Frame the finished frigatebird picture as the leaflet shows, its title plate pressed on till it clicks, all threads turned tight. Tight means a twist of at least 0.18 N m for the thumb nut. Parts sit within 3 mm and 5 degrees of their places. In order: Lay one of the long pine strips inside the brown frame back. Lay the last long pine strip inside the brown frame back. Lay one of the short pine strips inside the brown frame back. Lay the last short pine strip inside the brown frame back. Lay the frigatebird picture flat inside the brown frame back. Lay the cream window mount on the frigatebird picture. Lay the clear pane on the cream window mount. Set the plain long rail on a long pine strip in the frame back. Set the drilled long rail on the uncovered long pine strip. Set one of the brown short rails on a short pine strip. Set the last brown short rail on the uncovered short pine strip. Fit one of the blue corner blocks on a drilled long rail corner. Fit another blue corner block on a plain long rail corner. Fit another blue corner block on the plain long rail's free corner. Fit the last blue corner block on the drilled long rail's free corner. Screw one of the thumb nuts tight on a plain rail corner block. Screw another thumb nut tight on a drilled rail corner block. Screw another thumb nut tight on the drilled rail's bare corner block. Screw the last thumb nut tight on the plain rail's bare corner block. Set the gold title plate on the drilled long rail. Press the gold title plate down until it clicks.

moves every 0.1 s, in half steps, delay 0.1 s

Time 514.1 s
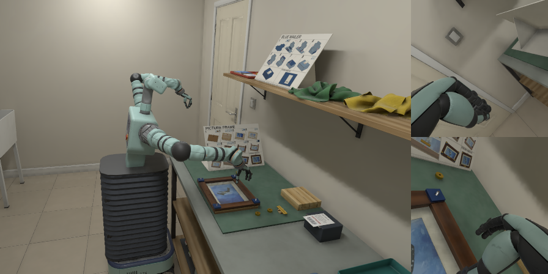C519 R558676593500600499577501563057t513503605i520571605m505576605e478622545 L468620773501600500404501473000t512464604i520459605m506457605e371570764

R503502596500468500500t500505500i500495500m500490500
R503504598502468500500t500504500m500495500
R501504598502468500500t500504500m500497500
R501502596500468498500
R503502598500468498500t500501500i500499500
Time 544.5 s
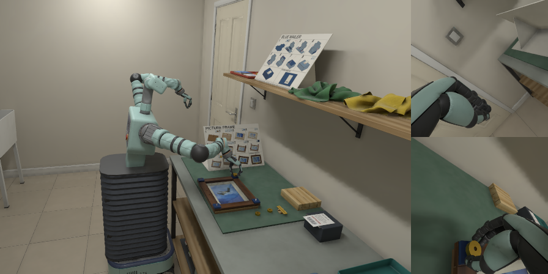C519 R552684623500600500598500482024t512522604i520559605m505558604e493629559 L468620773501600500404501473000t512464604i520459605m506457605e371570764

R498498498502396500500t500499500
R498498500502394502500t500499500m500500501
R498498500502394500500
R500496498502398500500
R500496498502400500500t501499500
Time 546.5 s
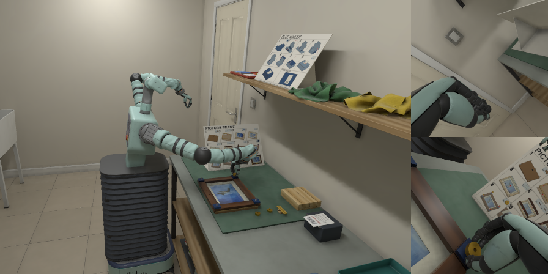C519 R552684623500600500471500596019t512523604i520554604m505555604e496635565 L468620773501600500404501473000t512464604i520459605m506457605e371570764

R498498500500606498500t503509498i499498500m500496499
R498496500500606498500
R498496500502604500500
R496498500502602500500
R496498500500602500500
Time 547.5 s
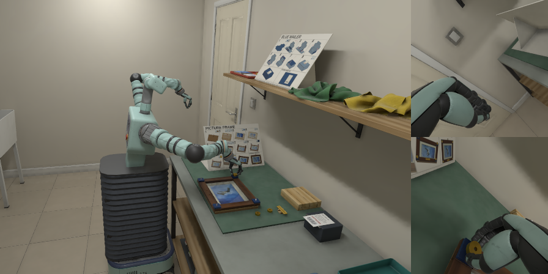C519 R551684623499600501600501491018t514525604i520555605m505557605e494627561 L468620773501600500404501473000t512464604i520459605m506457605e371570764

R498496498498594500500t500506499i499495499m500494498
R498496498498570500500
R498496498496540500500t499506499i499496499
R496496498498512500500t500503499i500498499m500498499
R496496498498492500500t500500499i500501500m500501500
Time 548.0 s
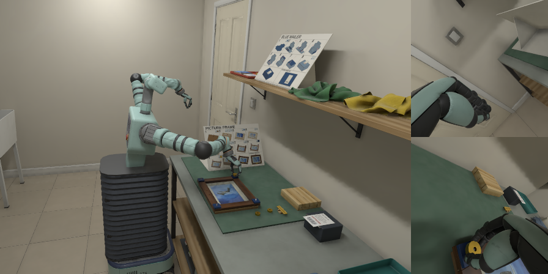C519 R552684623500600500575500434019t514524604i520555605m506556605e501628571 L468620773501600500404501473000t512464604i520459605m506457605e371570764

R496496498498468500500t500499500i500501500m500501500
R498496498500442500500t500498500i500502500m500502500
R498498498500420500500t500498500i500502500m500502500
R498498498500404500500e459492439
R498496498502396498500
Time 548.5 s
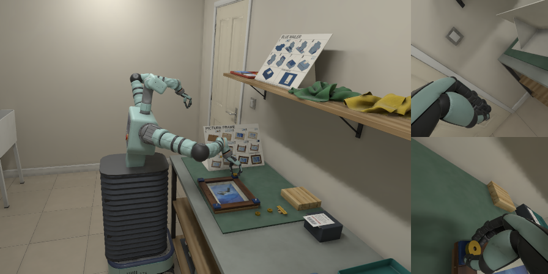C519 R551684623499600500597501477024t515522604i521559605m506559605e494628560 L468620773501600500404501473000t512464604i520459605m506457605e371570764

R498496498502394498500
R498498498500394500500
R500496498500398500500t500499500
R502496500502400500500m500499500
R502496500502400498500
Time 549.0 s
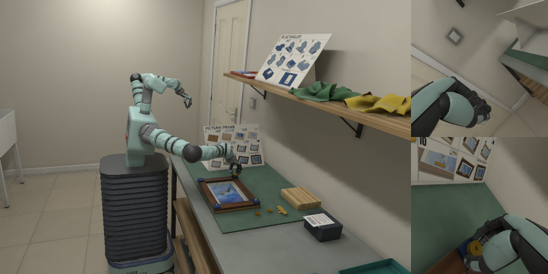C519 R551684623499600499573501568025t515521604i521559605m506560605e488625553 L468620773501600500404501473000t512464604i520459605m506457605e371570764

R500496500502398498500t499499500
R498496500502396500500
R496496500500394500500
R496496502500394500500t499499500
R498496502500398500500
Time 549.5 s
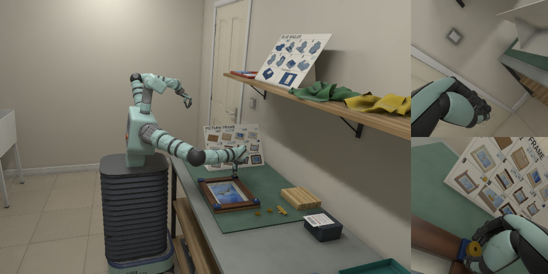C519 R552684622500600500486500599026t514520604i521559605m506559605e497635566 L468620773501600500404501473000t512464604i520459605m506457605e371570764

R498496502498406500500
R496496502498424498500t499504500i499496500m500496500
R496496500498452498500t500503500i499498500m500498500
R498496498496478500500t500499500m500498500
R498496498496492500500t500501500i500499500
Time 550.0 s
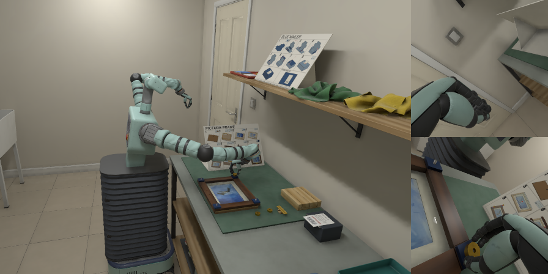C519 R552684623500600501427499569023t513521604i520557605m506557605e504635582 L468620773501600500404501473000t512464604i520459605m506457605e371570764

Rt500505499i500497499m500497499
Rt500510498i500495499m499496498
hold
R496496500500504500500m500496499
R496496500500512500500
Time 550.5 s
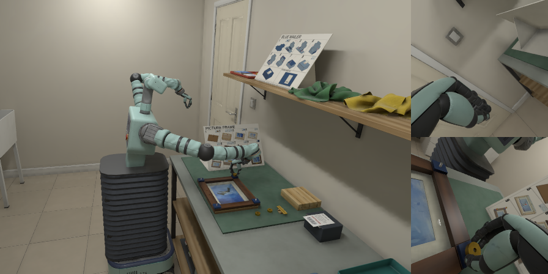C519 R552684623500600500427500568019t513523604i520554605m505555604e504635582 L468620773501600500404501473000t512464604i520459605m506457605e371570764

R498496500500530500500t500508498
R498496500500554500500
R496498500500576500500t501509498i499497499m499495499e469496428
R496498500502592498500
R498496500502600498500
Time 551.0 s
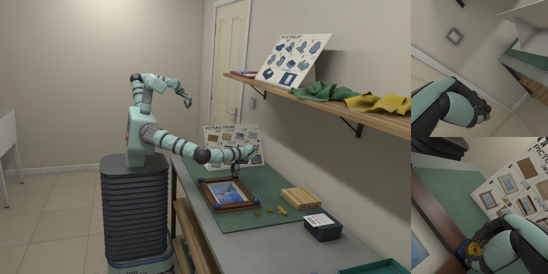C519 R552684623500600499475501597019t513523604i520553605m505555605e497634566 L468620773501600500404501473000t512464604i520459605m506457605e371570764

R498496498500604500500
R498498498500606500500
R498498498500606498500
R498498498502604498500
R496498498502600500500
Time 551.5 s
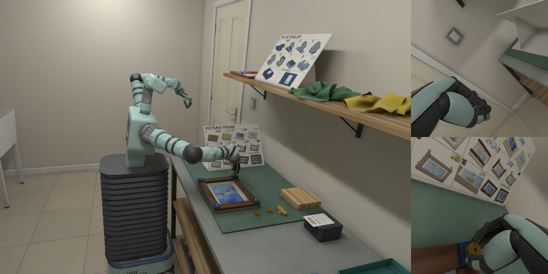C519 R552684623500600499567501574018t513524604i520554605m505555606e488625553 L468620773501600500404501473000t512464604i520459605m506457605e371570764

R496498498502600500500
R498498498500604498500
R498496498498606498500t501506499i499495499m500493497
R498496498498608500500
R500498498498604500500e549508569
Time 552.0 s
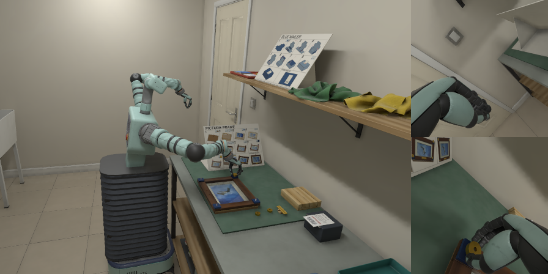C519 R551684623499600501599501487018t513524604i520555605m505556605e494626560 L468620773501600500404501473000t512464604i520459605m506457605e371570764

R500496498498596498500
R498496498496578498500
R498496498496550500500
Rt500504499i500498499m500497499
R496496498498498500500t500501500i500499500m500499500
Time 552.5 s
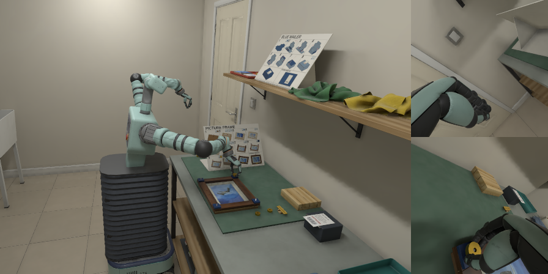C519 R552684623500600500575500434019t513524604i520554605m505555605e501626572 L468620773501600500404501473000t512464604i520459605m506457605e371570764

R496496498500476500500t500499500i500501500m500501500
R498496498500450500500t500498500i500502500m500502500
R498498498500426500500t500497500i500502500m500502500
R498498498500410500500i500502500m500502500
R498498498500398500500
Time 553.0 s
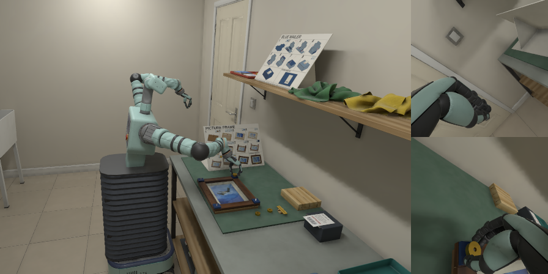C519 R551684623499600500598501481025t514521605i520558605m505558605e495627561 L468620773501600500404501473000t512464604i520459605m506457605e371570764

R498496498500394498500
R498496498500396500500
R500498498500396500500t499499500
R502496498502398500500
R502496498502402500500
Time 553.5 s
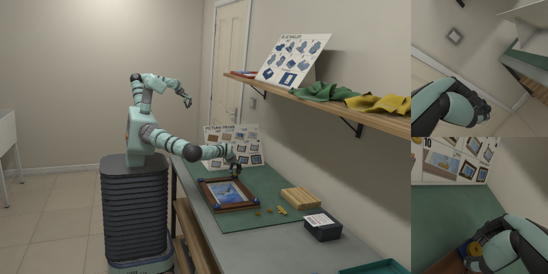C519 R551684623499600499570501571026t513520605i520558605m505559605e488625553 L468620773501600500404501473000t512464604i520459605m506457605e371570764

R500496500502400500500i500501500
R500496500502396500500
R498496500502394500500
R498496502502394500500
R498496502500398500500
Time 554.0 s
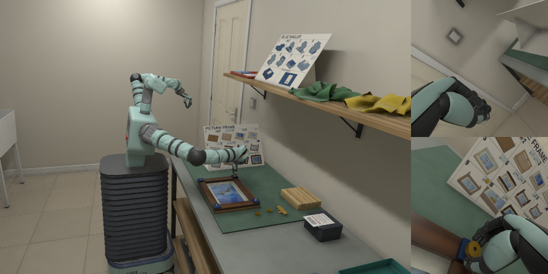C519 R552684623500600500481500598027t513519605i520559605m505559605e496634565 L468620773501600500404501473000t512464604i520459605m506457605e371570764

R496496502500404500500e549500591
R496496500498418498500t500504500i500497500m500496500
R498496500498446498500i500499500m500498500
R498496500498474500500t500501500m500499500e511510538
R496498498498498500500t500501500m500499500
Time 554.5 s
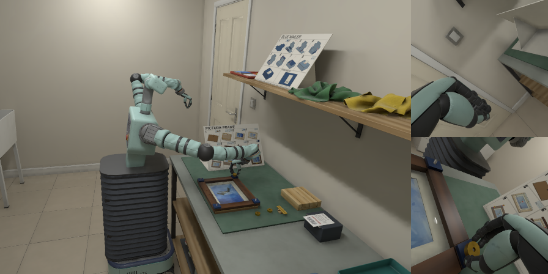C519 R552684623500600501428499569023t513521605i520558605m505557605e504635581 L468620773501600500404501473000t512464604i520459605m506457605e371570764

R496498498498518500500t500505499i500498500m500497499
R498496498498546500500t500510497i500496499m500495498
R498498500498570500500t501510497i500495499
R496498498500588500500t501510498m500496499
R496496498500600500500
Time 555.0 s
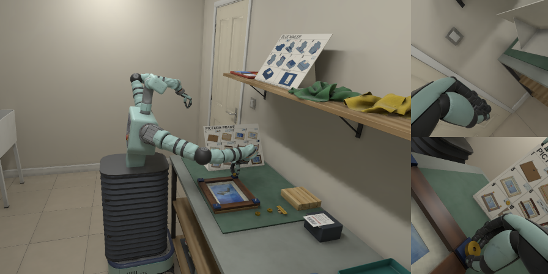C519 R552684623500600499469500595019t511524604i520555605m505554604e498636568 L468620773501600500404501473000t512464604i520459605m506457605e371570764

R496496500500606498500t503509498
R496496500502606498500t504508498
R496496500502606498500i499496499
R496496502502604500500
R496496502502602500500
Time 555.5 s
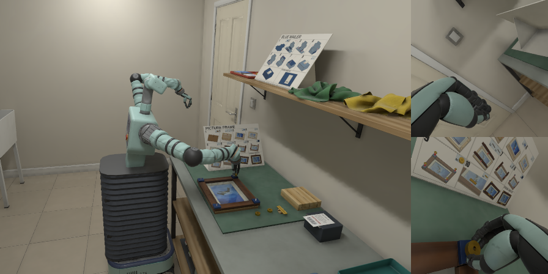C519 R552684622499600499562501578018t512524604i520556605m505555605e488628553 L468620773501600500404501473000t512464604i520459605m506457605e371570764

R496498502502600500500
R496496502500602498500
R498496502500606498500
R498496502500608498500
R498496502500604498500e547508565
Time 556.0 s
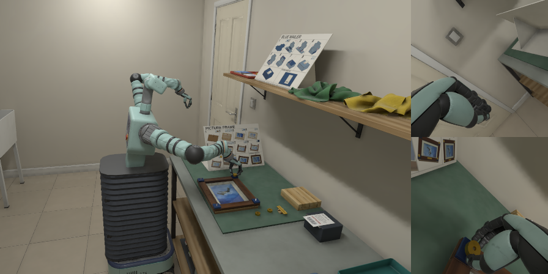C519 R551684622499600501600501493018t512524604i520556605m505554605e492629559 L468620773501600500404501473000t512464604i520459605m506457605e371570764

R500496502498598498500
R500494502498586498500
R500494502498558498500t504508498
R500494502498532500500
hold
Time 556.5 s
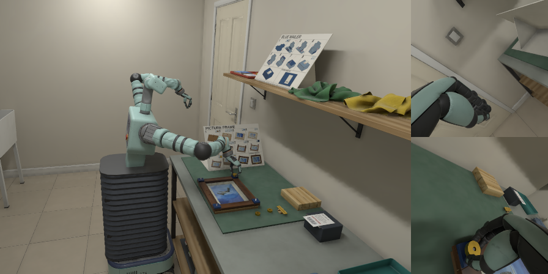C519 R551684623500600500575500434018t512524604i520556605m505554605e501628572 L468620773501600500404501473000t512464604i520459605m506457605e371570764

R498496500
hold
hold
R500496500500494498500t503506499i499497499m500498499
R500496500500482498500t501502500i500499500m500499500
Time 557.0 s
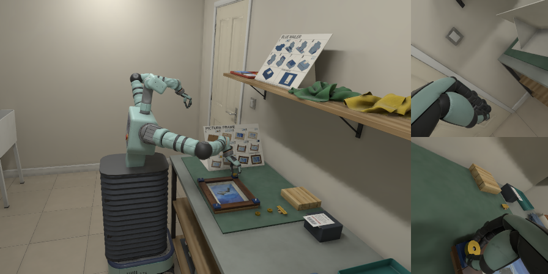C519 R551684623500600500575500434019t513524604i520556605m505554605e501629571 L468620773501600500404501473000t512464604i520459605m506457605e371570764

R500496500500458500500t500499500i500501500m500501500
R498496500500434500500t500499500i500502500m500502500
R498496500500416500500t500498500i500502500m500503500
R498496500500402500500i500502500
R498496500500396500500i500501500
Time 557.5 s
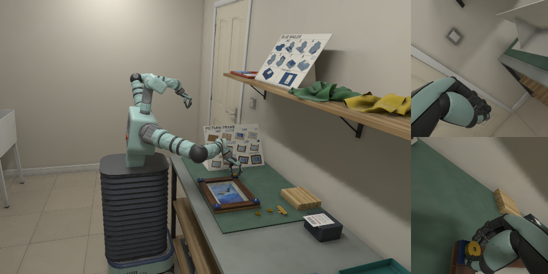C519 R551684623500600500600500493024t513521604i520558605m505557605e493629559 L468620773501600500404501473000t512464604i520459605m506457605e371570764

R498498498502394500500i500499500
R498498498502396500500i500499500m500501500
R498496498502398500500
R500496500502400500500
R500496500502402500500t500499500i500501500
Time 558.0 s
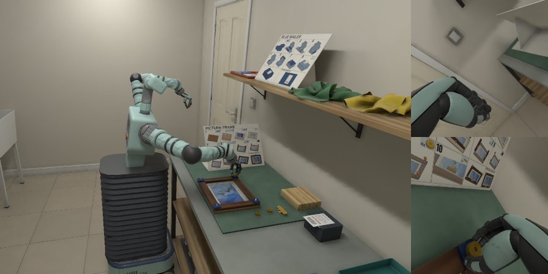C519 R551684623500600499562501578024t513521604i520558605m505558605e488627553 L468620773501600500404501473000t512464604i520459605m506457605e371570764

R500496500502398500500
R498496500500396500500m500501500
R498498502500394500500t500499500
R498496502500394500500
R496496502500400500500
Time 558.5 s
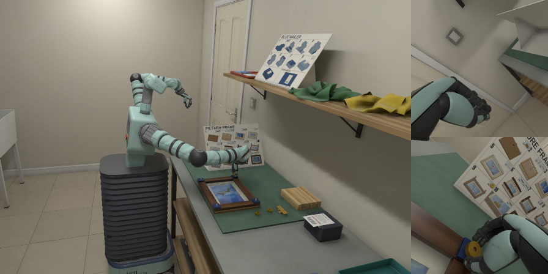C519 R552684623500600501470499595026t512520604i520559605m505559605e497636568 L468620773501600500404501473000t512464604i520459605m506457605e371570764

R496496500498410498500t500502500i500499500m500498500
R498496500498434498500t500501500i500501500m500499500
R498496500498462500500t501505499i500498500m500498499
R496496498496488500500t501509498i500496499m500497499
R496496498498510500500t501509498m500497499
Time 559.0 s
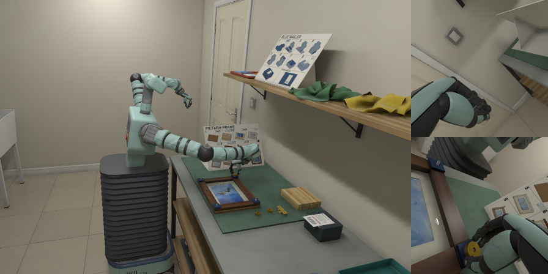C519 R552684623500600501428500569023t513522604i520557605m505557604e504636582 L468620773501600500404501473000t512464604i520459605m506457605e371570764

R496496500500536500500t501509498i500497499m500497499
R496496500498560500500i500498500e477498444
R496496500498582500500m500498500
R496496500500598500500
R496496500502606498500t502509498i499497499
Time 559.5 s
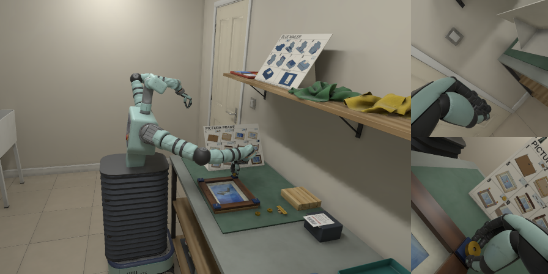C519 R552684623500600499480501598020t511523604i520555605m505556604e496635565 L468619773501600500404501473000t512464604i520459605m506457605e371570764

R498498500500606498500m500497499
R498498500500606500500
R498498500502606500500
R496496502502604498500
R496496502502600498500
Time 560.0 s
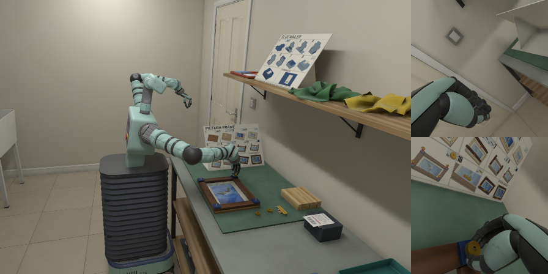C519 R551684623499600499571501570019t511524604i520556605m505556604e487626553 L468620773501600500404501473000t512464604i520459605m506457605e371570764

R498496502502602498500
R498496500500604498500
R500496500500606498500e537510545
R500496500500606500500
R500496500498602500500t504508498m500496499
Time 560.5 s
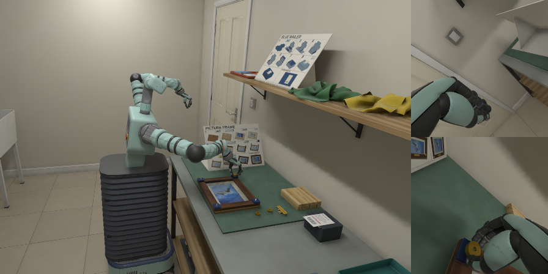C519 R551684623500600501598501481019t511524604i520555604m505556605e494627561 L468620773501600500404501473000t512464604i520459605m506457605e371570764

R500496498498594500500
R498496498498568500500
R498496498498540500500
R498496498498514500500t501503499i500499500m500498499
R498496498498494500500t500499500i500499500m500501500
